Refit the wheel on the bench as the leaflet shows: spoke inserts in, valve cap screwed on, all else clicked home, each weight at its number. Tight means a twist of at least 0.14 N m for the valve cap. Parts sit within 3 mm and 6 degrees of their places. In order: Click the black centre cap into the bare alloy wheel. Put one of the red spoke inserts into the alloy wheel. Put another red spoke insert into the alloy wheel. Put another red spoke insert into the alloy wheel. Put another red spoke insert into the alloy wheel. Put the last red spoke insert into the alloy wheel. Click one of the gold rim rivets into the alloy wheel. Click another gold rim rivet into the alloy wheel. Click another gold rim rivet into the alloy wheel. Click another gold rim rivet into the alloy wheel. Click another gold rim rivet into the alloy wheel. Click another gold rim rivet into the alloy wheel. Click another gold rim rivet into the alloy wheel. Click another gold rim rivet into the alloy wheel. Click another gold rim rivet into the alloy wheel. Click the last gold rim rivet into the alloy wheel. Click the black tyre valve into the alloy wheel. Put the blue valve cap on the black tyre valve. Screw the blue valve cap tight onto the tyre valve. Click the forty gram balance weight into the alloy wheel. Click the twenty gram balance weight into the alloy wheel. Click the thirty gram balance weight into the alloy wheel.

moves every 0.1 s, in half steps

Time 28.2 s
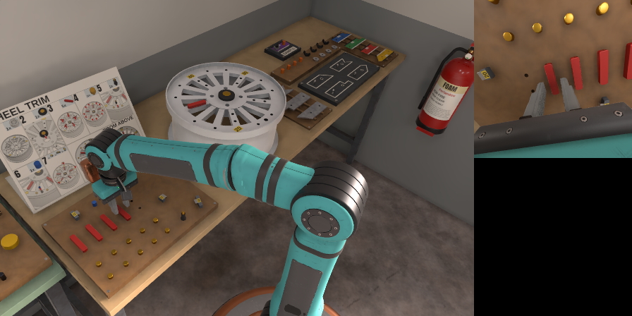C544 R430725419500600500433500425028

hold
hold
R501512499500498500500
R503526500
R503532500500496500500
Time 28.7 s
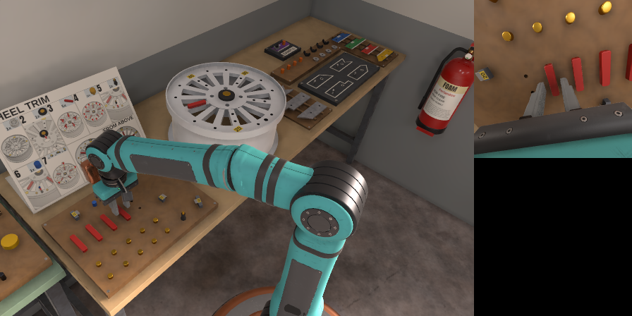C544 R430727419500600500434500425028

R504524499
R504514499
R502504499500500500472
hold
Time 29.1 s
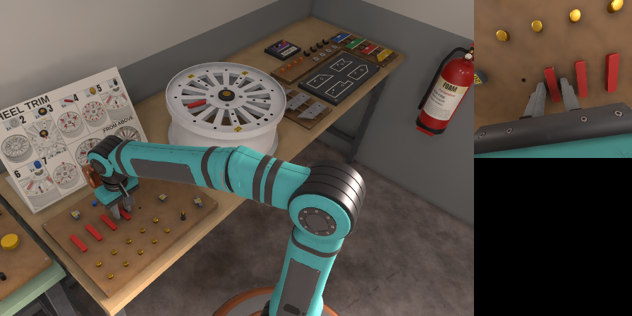C544 R430731419500600500435500424019

hold
hold
R503496500
R503484500
R503470500
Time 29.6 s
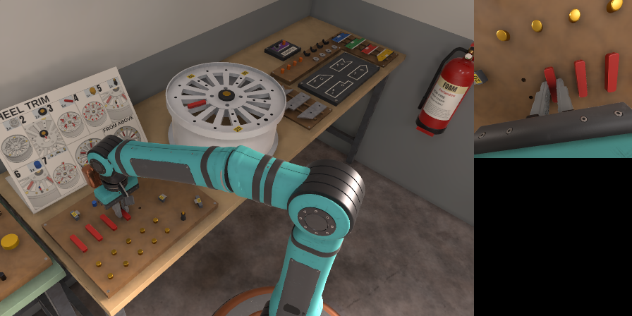C544 R430730419501600500435500424014

R505446503501502502500
R515426511
R533404527500506500500
R552392545500512500500
